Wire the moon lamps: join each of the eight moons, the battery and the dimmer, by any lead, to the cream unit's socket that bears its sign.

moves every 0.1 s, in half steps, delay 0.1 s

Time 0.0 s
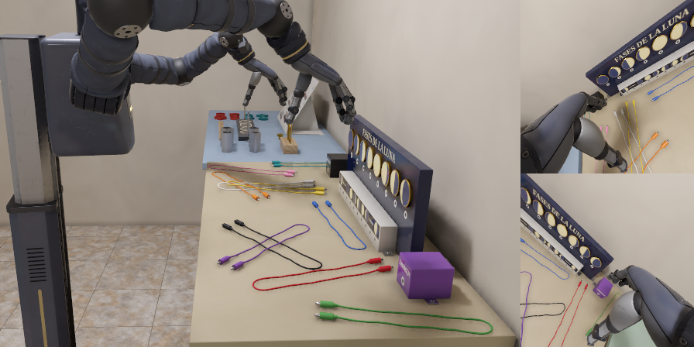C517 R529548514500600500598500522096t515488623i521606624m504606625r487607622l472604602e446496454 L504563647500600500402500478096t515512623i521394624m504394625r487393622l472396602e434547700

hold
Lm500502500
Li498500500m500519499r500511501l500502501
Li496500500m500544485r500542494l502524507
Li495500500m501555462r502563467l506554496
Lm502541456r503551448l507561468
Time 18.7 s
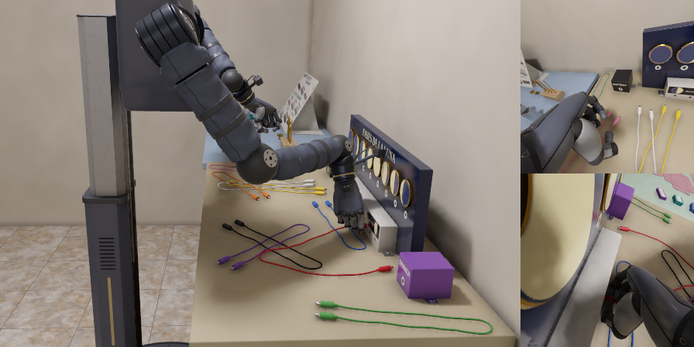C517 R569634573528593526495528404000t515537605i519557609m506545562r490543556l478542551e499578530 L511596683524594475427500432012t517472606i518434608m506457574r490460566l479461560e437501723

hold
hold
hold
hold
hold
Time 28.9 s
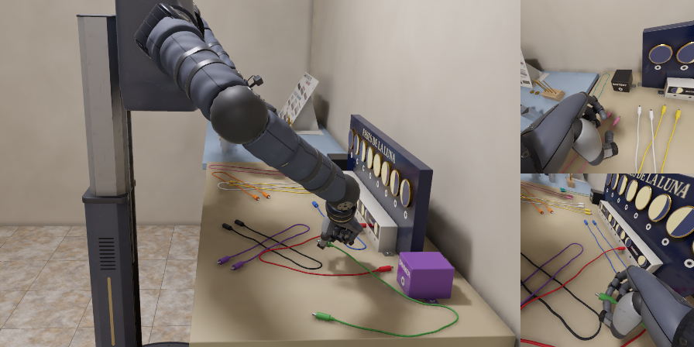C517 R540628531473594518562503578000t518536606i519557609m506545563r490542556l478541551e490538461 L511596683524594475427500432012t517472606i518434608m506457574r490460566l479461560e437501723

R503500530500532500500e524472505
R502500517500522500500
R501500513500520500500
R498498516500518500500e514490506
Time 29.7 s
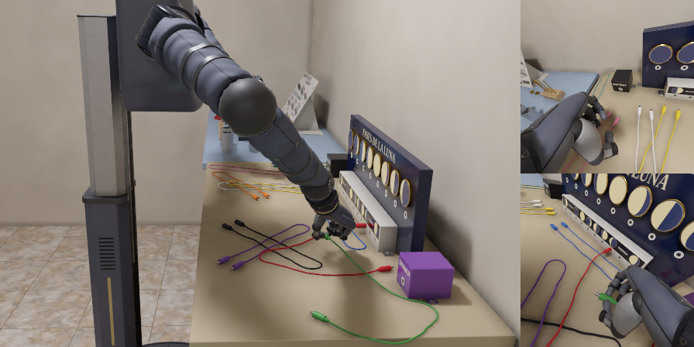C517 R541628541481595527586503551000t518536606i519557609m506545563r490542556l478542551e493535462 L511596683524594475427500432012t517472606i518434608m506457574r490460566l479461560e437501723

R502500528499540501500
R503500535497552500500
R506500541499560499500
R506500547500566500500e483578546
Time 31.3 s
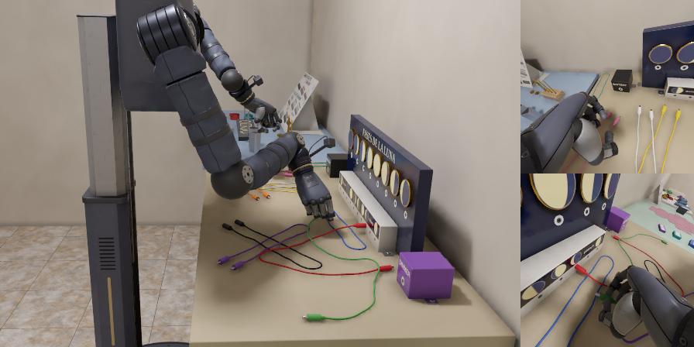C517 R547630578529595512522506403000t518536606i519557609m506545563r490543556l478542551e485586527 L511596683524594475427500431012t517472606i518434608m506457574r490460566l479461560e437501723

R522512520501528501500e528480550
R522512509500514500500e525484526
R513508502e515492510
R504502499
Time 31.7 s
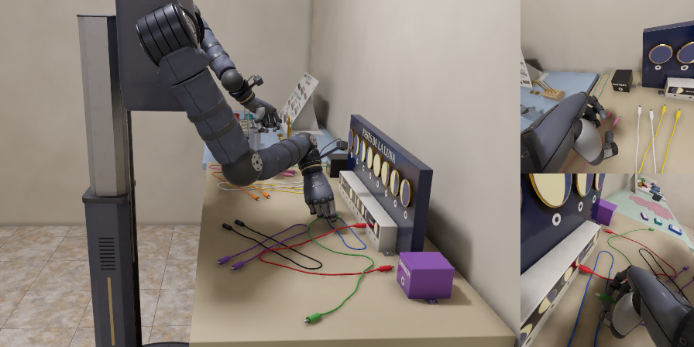C517 R552632582531595507503506400000t518536606i519557609m506545563r490543556l478542551e490582539 L511596683523594475427500431012t517472606i518434608m506457574r490460566l479461560e437501723

hold
R500500500
hold
hold
Ri505477480
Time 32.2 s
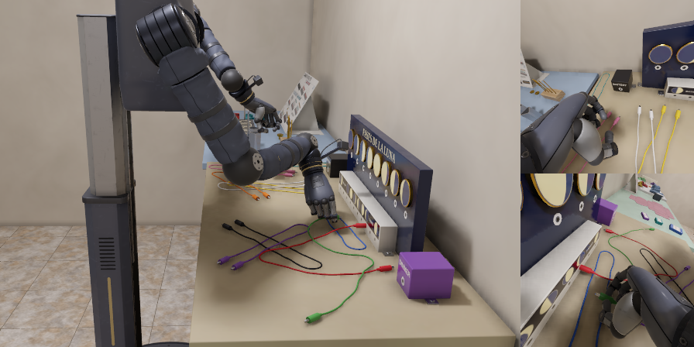C517 R552632582531595507503506400000t518536606i519557609m506545563r490543556l478542551e490582539 L511596683524594475427500432012t517472606i518434608m506457574r490460566l479461560e437501723

hold
R503500500
R511502500501500501500
R523504501501498504500e523486501
R533506500501496504500e537478498
R537506498501496504500e540476498
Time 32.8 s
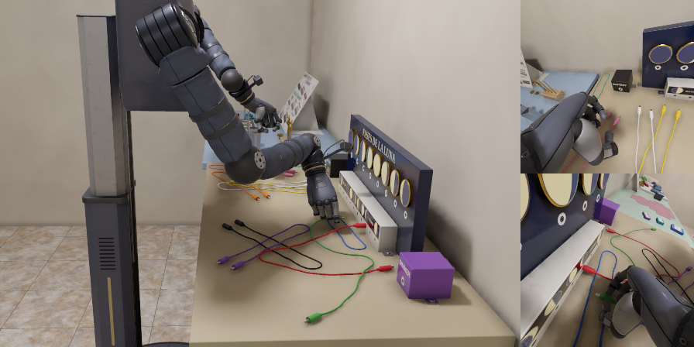C517 R554633582529595508504507400000t518536606i519557608m506545563r490543556l478542551e493581540 L511596683524594475427500432012t517472606i518434608m506457574r490460566l479461560e437501723

R534504498e537476501
R528500501e532476502
R523498501500498500500e525480504
R518500502e518484505
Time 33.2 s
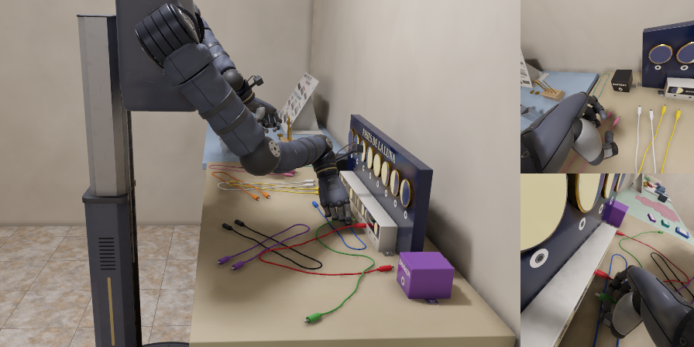C517 R562634582528596508505507400000t518536606i519557608m506545563r490543556l478542551e501575540 L511596683524594475427500432012t517472606i518434608m506457574r490460566l479461560e437501723

R514500500e515488505
R511500500500502500500e514488503
R511500500500506500500e514486509
R511498500501510501500e514486517
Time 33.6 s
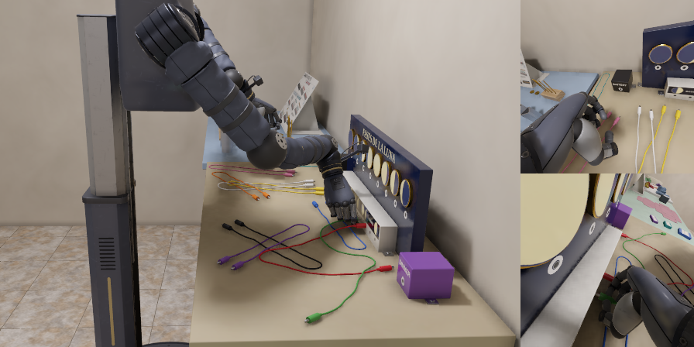C517 R565634583528596508506507400000t518536606i519557608m506545563r490543556l478542551e504572541 L511596683524594475427500432012t517472606i518434608m506457574r490460566l479461560e437501723

R513498502500514503500e516478523
R518500502499518501500e522472529
R521500499499516501500e520474528
R524500499500510500500e516476523
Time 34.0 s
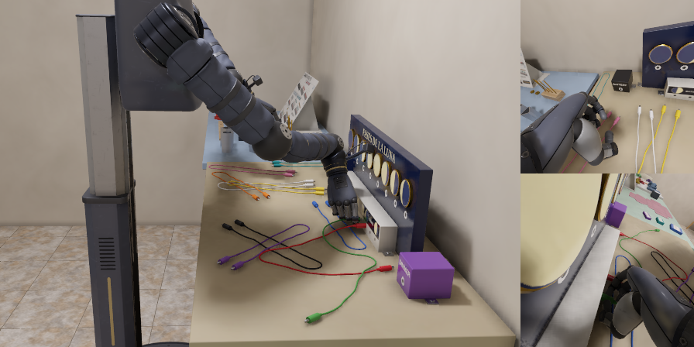C517 R567634583527596505495507400000t517536605i519557608m506545563r490543556l478542551e508568546 L511596683524594475427500431012t517472606i518434608m506457574r490460566l479461560e437501723

R526500498t505522486i506476479e514478517
R528500498t505522485i506476481e514480515
R528500498e512482513
Re510486507
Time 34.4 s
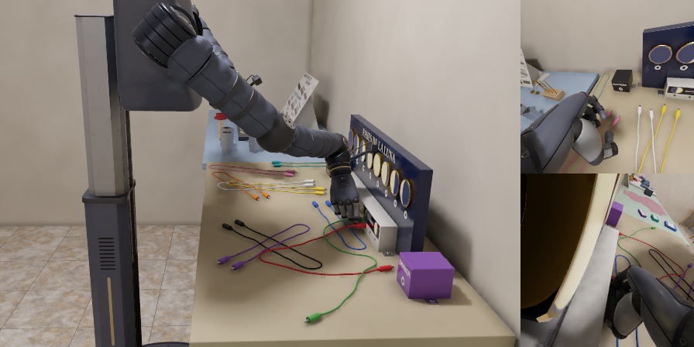C517 R569634583527596504491507401000t514537605i518558609m506545563r490543556l478542551e510564549 L510595683524594475427500432012t517472606i518434608m506457574r490460566l479461560e437501723

R518500499501498499500
R513500499501494499500e507496487
R506500497500494500500e509496483
R500500497500494500500e508498485
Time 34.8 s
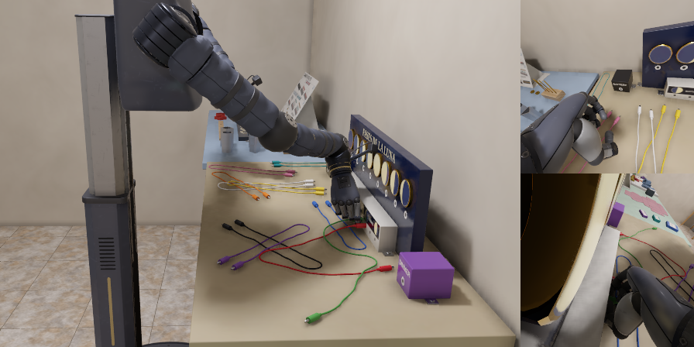C517 R569634583527596505493507401000t513537605i518558609m506545563r490543556l478542551e511564547 L510595683524594475427500432012t517472606i518434608m506457574r490460566l479461560e437501723

hold
hold
hold
hold
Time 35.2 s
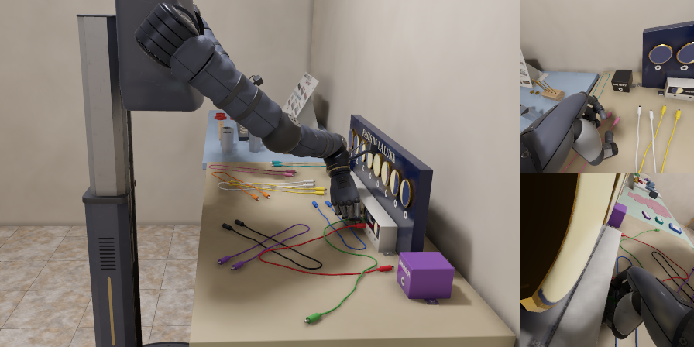C517 R568634583527596505495507400000t515537605i518557609m506545563r490543556l478542551e512563545 L511596683524594475427500432012t517472606i518434608m506457574r490460566l479461560e437501723

Rt504516491i504482488
Rt501505498i501494497
R503502500t500499500i500501500e506494500
R503502500t500497500i500502500
Rt500496501i500503500
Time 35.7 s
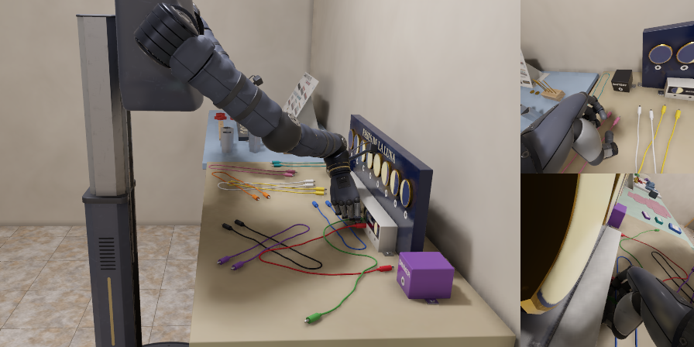C517 R568634583527596505495507400000t514536605i518558609m506545563r490543556l478542551e512563545 L511596683524594475427500432012t517472606i518434608m506457574r490460566l479461560e437501723

Rt500495502i499505500m500500501r500500501
Rt502494501i499507499m500499505r500499502l500499501
Rt502497500i499507499m500500506r500498506l501498505
Rt502499500i499506499m500500506r500499504
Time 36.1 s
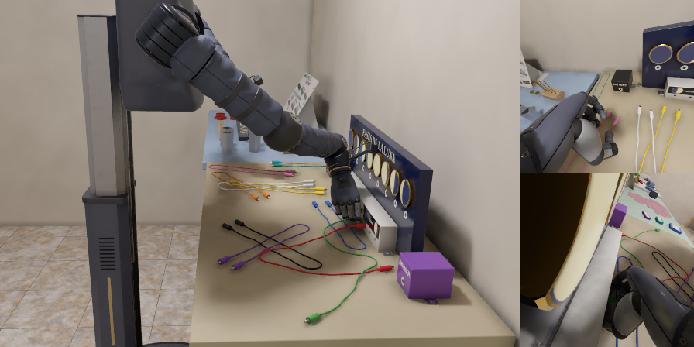C517 R569634583527596505495507400008t515530606i518562608m506544564r490543556l478541551e513563545 L511596683524594475427500432012t517472606i518434608m506457574r490460566l479461560e437501723

Ri499505500m500500506r500497504l500499503
Rt501500500m500499505r500498504l500499504
Rt501500500i499504501m500500502
R499498496m500500502l501500503
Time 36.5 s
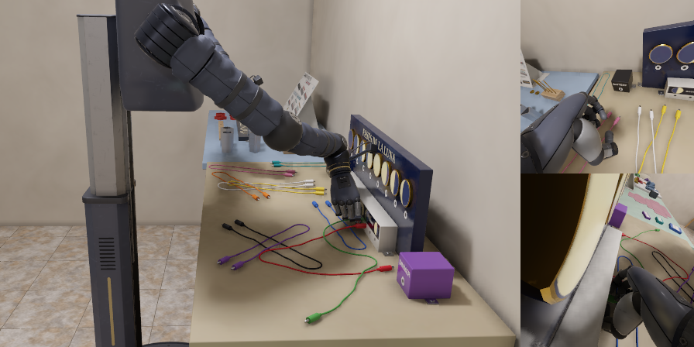C517 R569634584527596505495507400010t517529606i518565606m506544572r490539562l478539556e513563545 L511596683524594475427500431012t517472606i518434608m506457574r490460566l479461560e437501723

R495488494i499503502r500501501e508496485
R487478493500498500500r500501501
R476468495500492500500r500501501l500500501
R463462499500482500500i500498500
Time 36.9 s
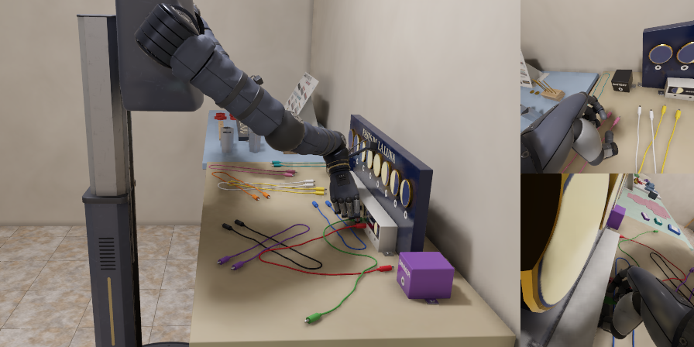C517 R568631583527596505496506400012t517529606i517568608m506544574r490540565l479539559e514562542 L511596683524594475427500432012t517472606i518434608m506457574r490460566l479461560e437501723

R452462501497462497500i500497499r500500501
R446468507497442494500
R453478525497432494500
R465484544499428496500i500499500
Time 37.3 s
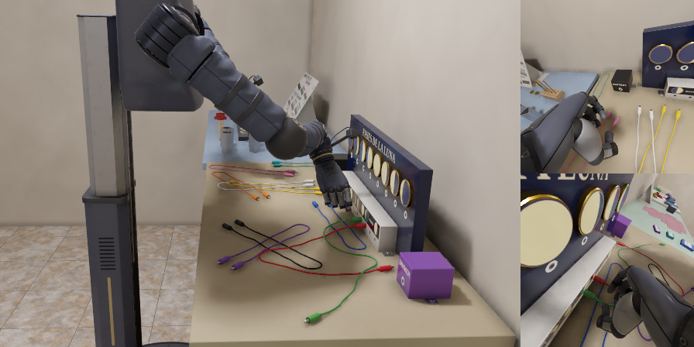C517 R558623584527596512524505403011t517529606i517566608m506544574r490540566l479539560e514564528 L511596683524594475427500432012t517472606i518434608m506457574r490460566l479461560e437501723

R476490559499426496500
R484494562500426494500e517476486
R490496562500434494500e519474491
R491498555502444496500e514480498
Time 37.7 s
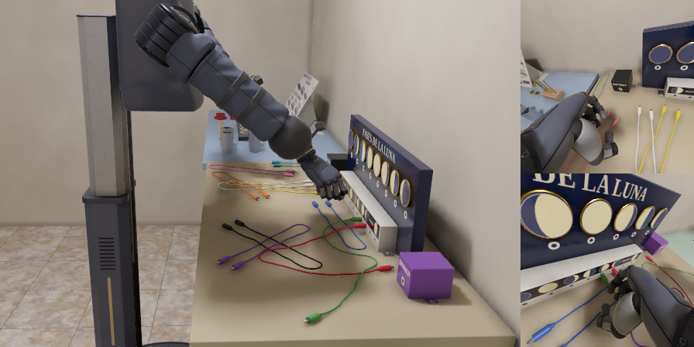C517 R552621596521595524572502430010t517529606i517565608m506544574r490540566l479539560e516560523 L511596683524594475427500432012t517472606i518434608m506457574r490460566l479461560e437501723

R494500549502456496500e511486503
R496502542503468497500
R498506535501484499500
R501508524500496500500
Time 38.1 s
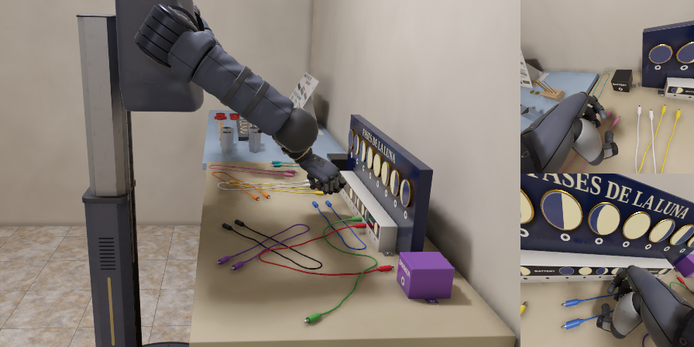C517 R550621607514594531591500459010t517529606i517565608m506544574r490540566l479539560e519557524 L511596683524594475427500432012t517472606i518434608m506457574r490460566l479461560e437501723

R500506514
hold
hold
R501500499
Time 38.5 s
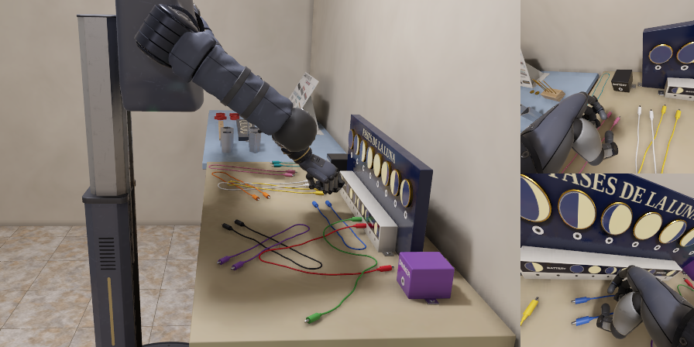C517 R550622611513594531592500461010t517529606i517565608m506544574r490540566l479539560e518558527 L511596683524594475427500432012t517472606i518434608m506457574r490460566l479461560e437501723

R505508509
R511518523
R513528534
R516534537
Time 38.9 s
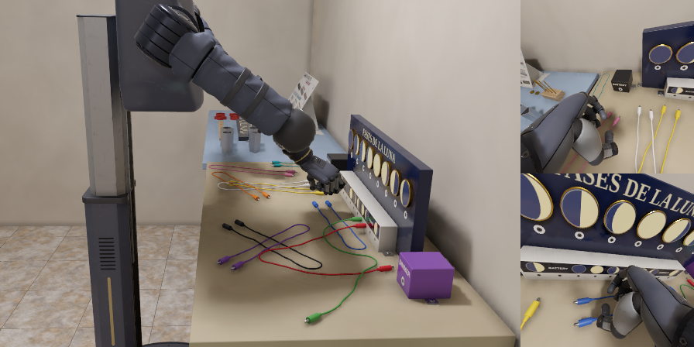C517 R551624613513594531592500461010t517529606i517565608m506544574r490540566l479539560e518559530 L511596683524594475427500432012t517472606i518434608m506457574r490460566l479461560e437501723

R515538533501498499500e490508542
R511538526
R508534517e481518526
R505528511e475526518
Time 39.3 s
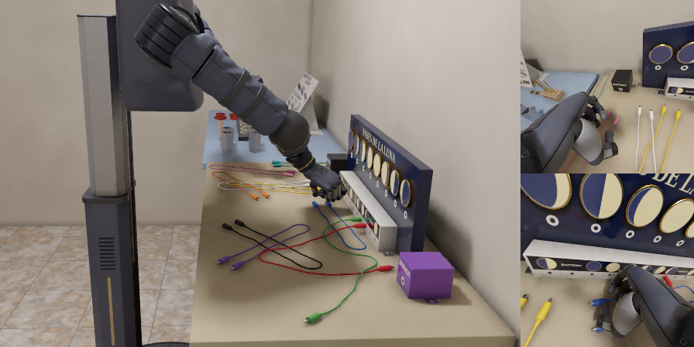C517 R554632620513594532592500462010t517529606i517565608m506544574r490540566l479539560e515561539 L511596683524594475427500432012t517472606i518434608m506457574r490460566l479461560e437501723

R501520507e477524511
R501514504e484518507
Re491510503
hold
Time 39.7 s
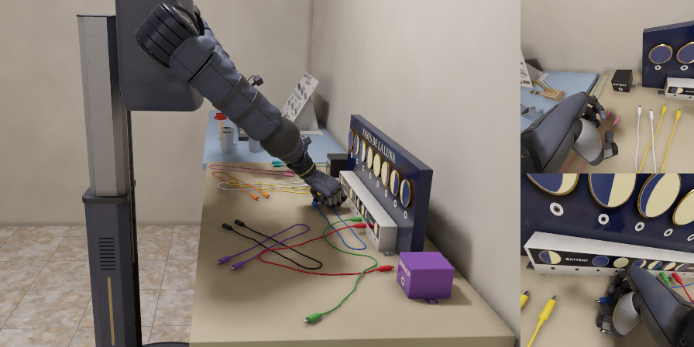C517 R555637622513594532592500462010t518529606i517565608m506544574r490540566l479539560e511566541 L511596683524594475427500431012t517472606i518434608m506457574r490460566l479461560e437501723

hold
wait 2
Rt500503500i501497500
R497500500499500501500t500504500i501495500e492508500
R497502500t500504500e487514501
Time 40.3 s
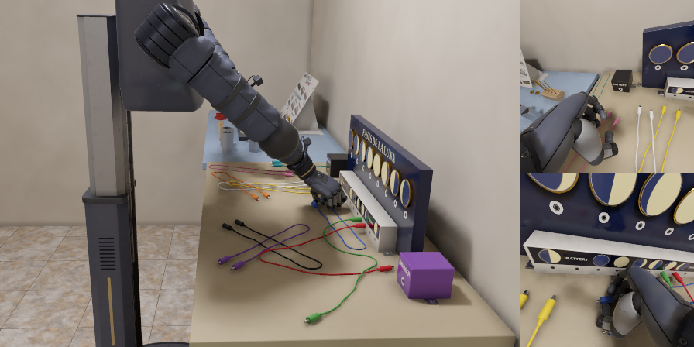C517 R555637622513594532592500462009t518530606i518564608m506544574r490540566l479539560e510566541 L511596683524594475427500432012t517472606i518434608m506457574r490460566l479461560e437501723

Rt500503500i500495500e489512500
Rt500501500i499500500
Rt500505496i501493496m500500499r500500499l500500499
Rt501514492i503486491m500500497r500500497l501500497
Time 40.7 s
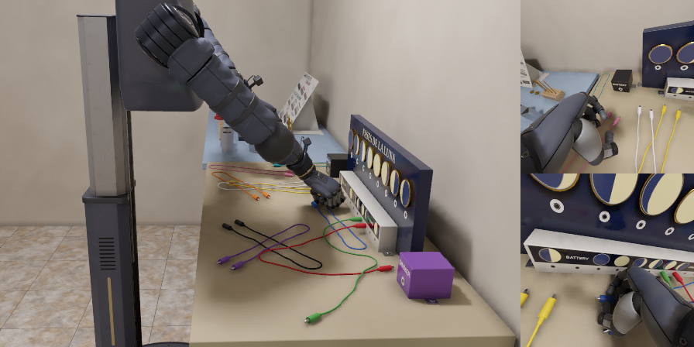C517 R554637622513594531592500462004t518533607i518560608m506544574r490540566l479539560e508568541 L511596683524594475427500432012t517472606i518434608m506457574r490460566l479461560e437501723

R500498500t503520487i505480486
R499486499m500500497r500500497l501501497
R499474496500502500500t502521488i504479486m500500497r500500497l501500497
R498466483501508501500i505478486m500500497l501500498
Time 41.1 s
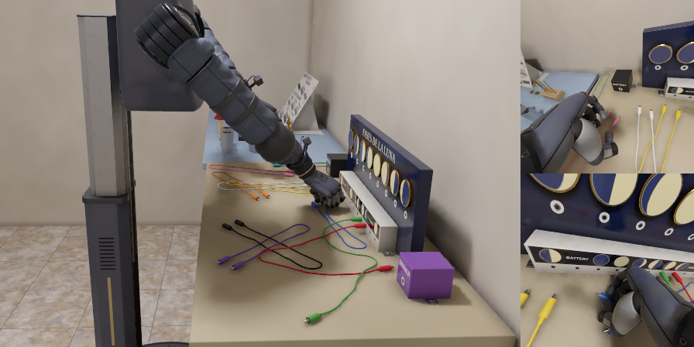C517 R554636622513594531592500462000t519536604i518558607m507544571r490540563l479539557e509568541 L511596683524594475427500432012t517472606i518434608m506457574r490460566l479461560e437501723

R495464463501518504500t502521487i505478485m500500497r500500497l500500498
R492470439504528507500t502522485i505477482m500500497l500500498
R488480420505538509500m500500497r500501497l500500498e497508448
R486490406505550511500m500500497l500501498e492512447
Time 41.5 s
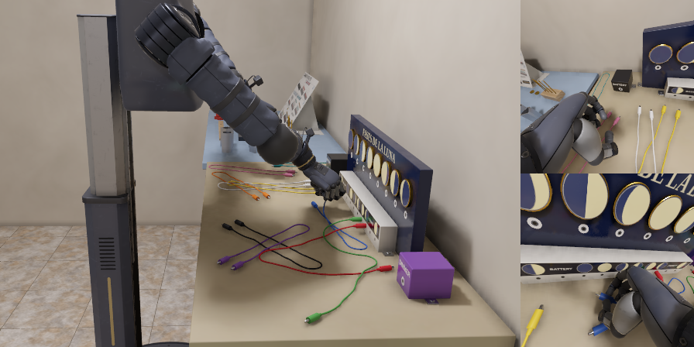C517 R553629614514594531587504450000t519536605i518558608m507544567r490540560l479539554e509568534 L511596683524594475427500432012t517472606i518434608m506457574r490460566l479461560e437501723

R485498399507558513500m500500497r500501498e480518447
R485502396510562513500e473520445
R485502396512562513500e469520444
R485502399512560510500i505477481m500501499r499501499l500501499e468518442
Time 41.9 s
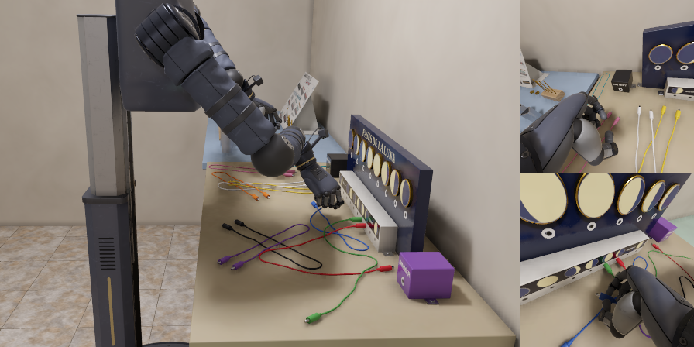C517 R550628593518594530558514420000t519536605i519558608m507544564r490541557l479540552e506572522 L511596683524594475427500432012t517472606i518434608m506457574r490460566l479461560e437501723

R486502403513556507500e466514444
R491502412510546505500e469510447
R497506423508538503500t502521486r500502499e475506453
R506510437506528503500e480502464
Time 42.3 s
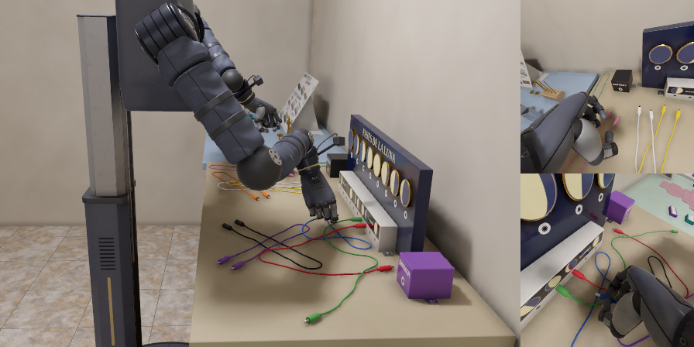C517 R548628571525592530520525405000t519536605i519558609m507545563r490541556l478541551e499575509 L511596683524594475427500432012t517472606i518434608m506457574r490460566l479461560e437501723

R514514451504520502500e488498476
R521516472503512500500
R520516489501506501500
R514508500
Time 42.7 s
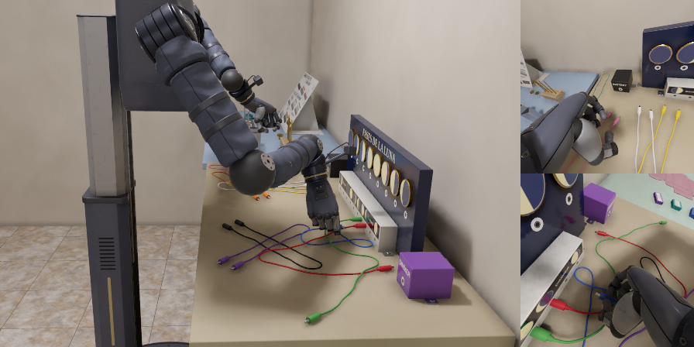C517 R551631560529591529504529404000t519536606i519558608m507545563r490543556l478541551e496575503 L511596683524594475427500432012t517472606i518434608m506457574r490460566l479461560e437501723

hold
hold
hold
Ri506477480
hold
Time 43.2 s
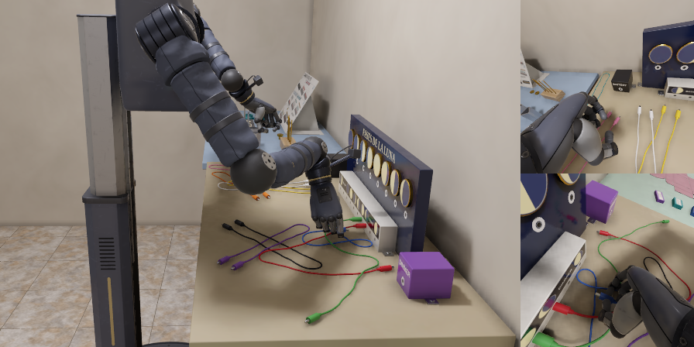C517 R553632561529591529503529404000t519536606i519558608m507545563r490543556l478541551e496575504 L511596683524594475427500432012t517472606i518434608m506457574r490460566l479461560e437501723

hold
R508502500
R523506501
R532506502
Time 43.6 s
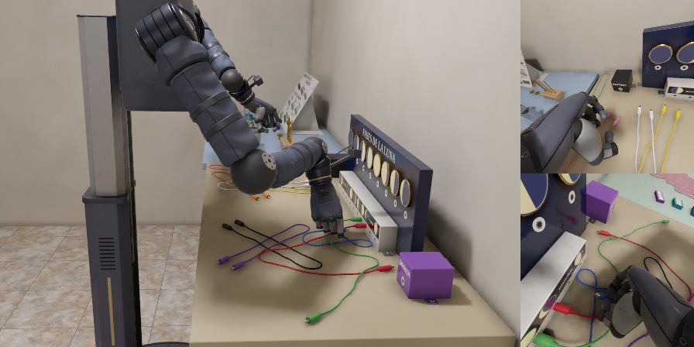C517 R553632561529591529503529404000t519536606i518558608m507545563r490543556l478541551e497575504 L511596683524594475427500432012t517472606i518434608m506457574r490460566l479461560e437501723

R538506503
R537504501
R532502502
R525500501
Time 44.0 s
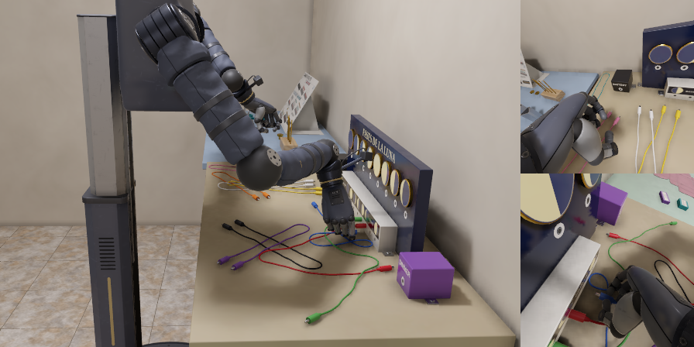C517 R561633561529591529503529404000t519536606i518558608m507545563r490543556l478541551e500574508 L511596683524594475427500432012t517472606i518434608m506457574r490460566l479461560e437501723

R520500501
R514500500
R511500500
R511498500500502503500
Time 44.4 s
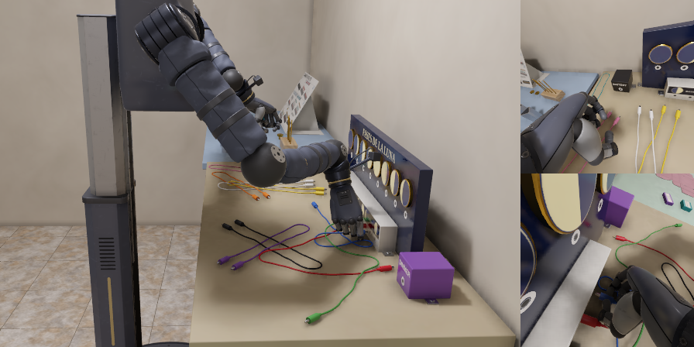C517 R566634561529591529503529404000t519536606i518558608m507545563r490543556l478541551e502573510 L511596683524594475427500432012t517472606i518434608m506457574r490460566l479461560e437501723

R513498502500506503500
R513500502500510503500e514492515
R516500502500512503500
R520498501500512503500
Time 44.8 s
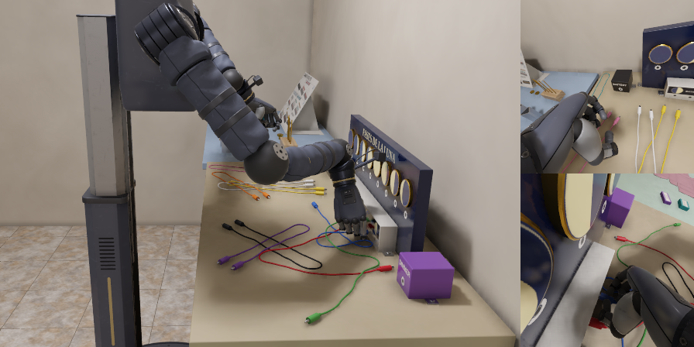C517 R568633562528592528499529404000t518536606i518558608m507545563r490543556l478541551e504572513 L511596683524594475427500432012t517472606i518434608m506457574r490460566l479461560e437501723

R524498499500512503500
R527500499t503521487i506476479
R528500501500504500500
R527498499500502500500t505521485i506477481
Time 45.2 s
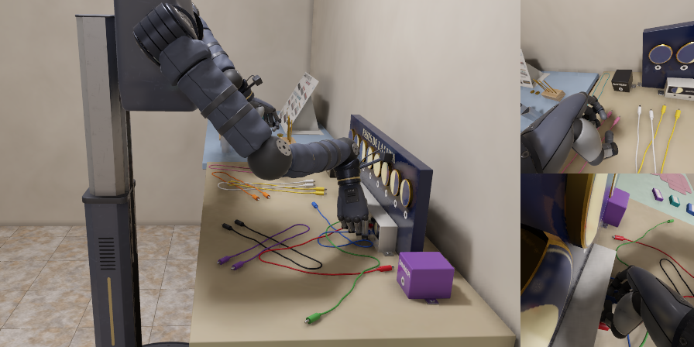C517 R570634562528593525491529405000t516537605i518558608m507545563r490543556l478541551e506571517 L511595683524594475427500432012t517472606i518434608m506457574r490460566l479461560e437501723

R524498499
R517498501501498499500
R511498500502494496500
R504498499500492497500
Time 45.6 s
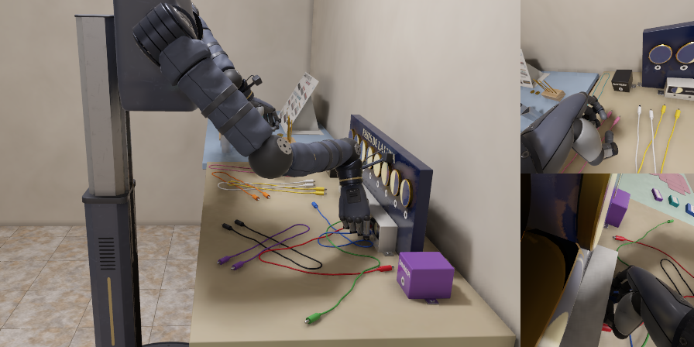C517 R570634562528593525490529405000t513537604i518558609m507545563r490543556l478541551e506571517 L510595683524594475427500432012t517472606i518434608m506457574r490460566l479461560e437501723

R499498499500494497500
R497498500
R500498500500498500500
hold
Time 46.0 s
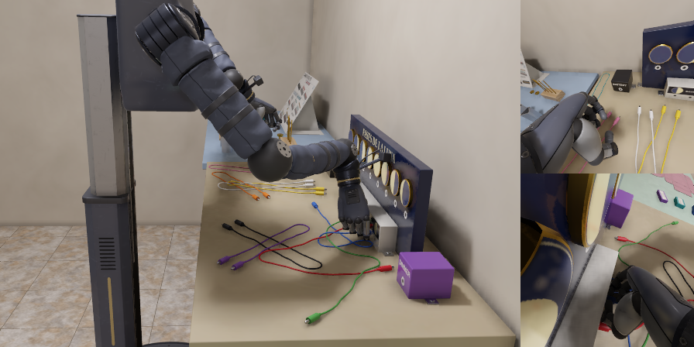C517 R570634562529592526495529404000t515537604i518558609m507545563r490543556l478541551e505571515 L511596683524594475427500431012t517472606i518434608m506457574r490460566l479461560e437501723

hold
hold
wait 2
Rt503514492i504484490
Rt500502499i500497499
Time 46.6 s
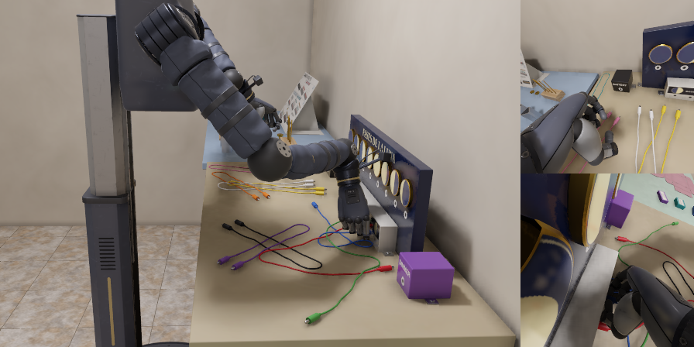C517 R570633562528592527495529404000t516537604i518558609m507545563r490543556l478541551e505571515 L511596683524594475427500432012t517472606i518434608m506457574r490460566l479461560e437501723

Rt500499500i500501500
Rt500497501i500503500
Rt500496501i499503499
Rt500494501i499506499m500500502r500499501l500499501
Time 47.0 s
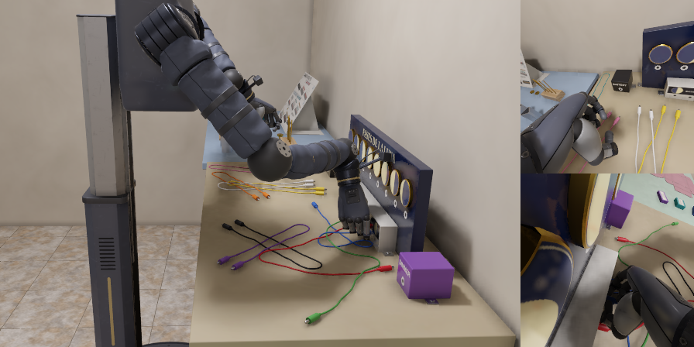C517 R570633562528592527495529404002t515535605i518560609m507545563r490543556l478541551e505571515 L511596683524594475427500432012t517472606i518434608m506457574r490460566l479461560e437501723

Rt501496500i499504499m500499506r500499502l501498503
Rt502498501i500502500r500498506l501498505
Rt502499501m500500506r500499504
Rm500500506r500497504
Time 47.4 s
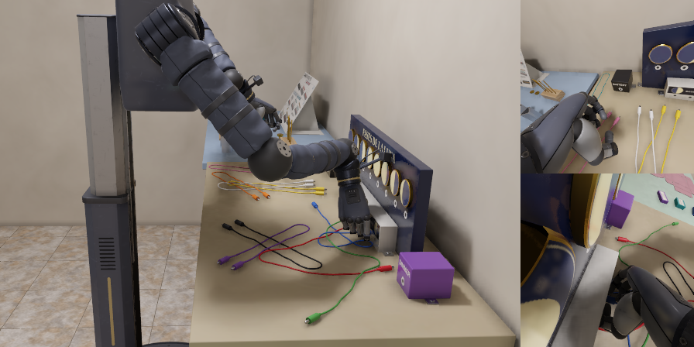C517 R570633562528592527495529404009t516530606i517565608m507544568r490542559l479539554e505571515 L511596683524594475427500432012t517472606i518434608m506457574r490460566l479461560e437501723

R496496498r500498503l500500502
R492484497r500499503
R483472494500498500500l500500502
R469464493499490499500r500500502
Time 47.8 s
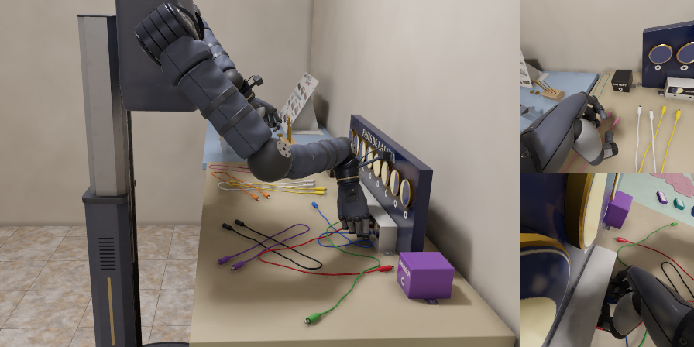C517 R569632562528592527495529404010t517529606i518565608m507544573r490539563l479539557e505571514 L511596683524594475427500432012t517472606i518434608m506457574r490460566l479461560e437501723

R456460500496476498500m500500501r500500502l500500502e491494459
R444462514493458498500r500501501e493490455
R442472532492442497500r500501501e497490465
R454484557489432494500e505490485
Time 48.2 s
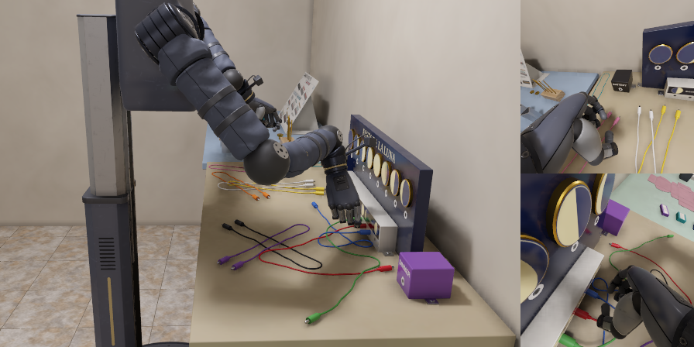C517 R560624562524593529514526404010t517529606i518565608m507544574r490539566l478539559e503570505 L511596683524594475427500432012t517472606i518434608m506457574r490460566l479461560e437501723

R471492574489426491500e513488502
R479498580492424491500e517486506
R485500577493422490500e520484503
R486502576495422489500e520484503
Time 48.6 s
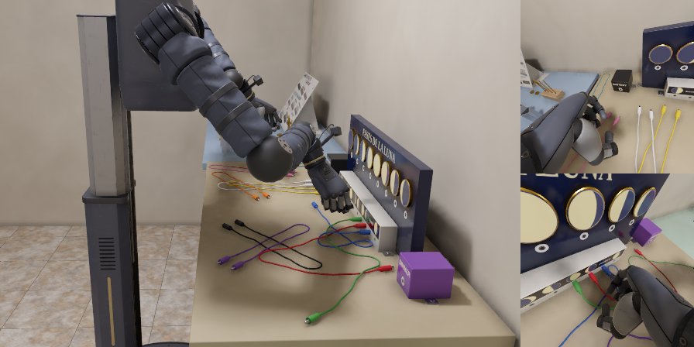C517 R552621577513594532563517424010t517529606i518565608m507544574r490540566l478539560e505568504 L511596683524594475427500432012t517472606i518434608m506457574r490460566l479461560e437501723

R486502576496424487500e521482505
R486502579499424487500e521480508
R488504577500428489500e519482512
R488506575502438490500e518486519
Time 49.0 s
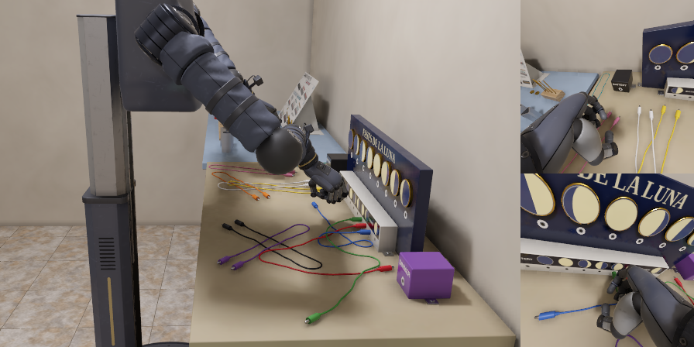C517 R548622594503594533596507473010t517529606i518565608m507544574r490540566l478539560e510564506 L511596683524594475427500432012t517472606i518434608m506457574r490460566l479461560e437501723

R489510568503450492500e516490523
R491516555503462494500
R495522541504474496500
R496526525503486497500
